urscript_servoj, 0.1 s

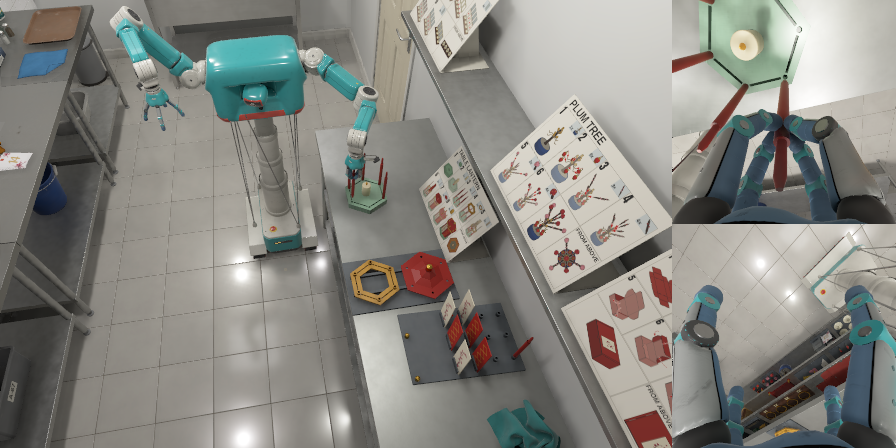R joints 12 144 0 118 -35 78 109, 293 -385 1284, 0 0 -100, 0 100 0, 126, tips 0 -73 123, 72 0 123, 0 72 123, -72 0 123. L joints 66 52 -49 69 -102 99 55, 560 355 1068, -1 -2 -100, 87 49 -2, 8, tips 0 9 123, 11 0 123, 0 -12 124, -10 0 123. Torso joints 560. Base. Camera 1788 48 2451, -58 11 -81, 18 98 0
servoj([0.2053, 2.5191, -0.0054, 2.0551, -0.6195, 1.3635, 1.9062]) # right
rq_move(0) # right
set_thumb([0.000, -0.073, 0.123]) # right
set_index([0.072, 0.000, 0.123]) # right
set_middle([0.000, 0.072, 0.123]) # right
set_ring([-0.072, 0.000, 0.123]) # right
servoj([1.1455, 0.9046, -0.8495, 1.1974, -1.7792, 1.7221, 0.9673]) # left
rq_move(240) # left
set_thumb([0.000, 0.009, 0.123]) # left
set_index([0.011, 0.000, 0.123]) # left
set_middle([0.000, -0.012, 0.124]) # left
set_ring([-0.010, 0.000, 0.123]) # left
set_torso([0.560])
set_base([0.000, 0.000, 0.0000])

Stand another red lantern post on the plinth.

servoj([1.1226, 0.8880, -0.8608, 1.1709, -1.7903, 1.6875, 0.9481]) # left
rq_move(255) # left
set_thumb([0.002, -0.007, 0.114]) # left
set_index([-0.014, -0.003, 0.105]) # left
set_middle([0.005, 0.015, 0.105]) # left
set_ring([0.008, -0.003, 0.111]) # left
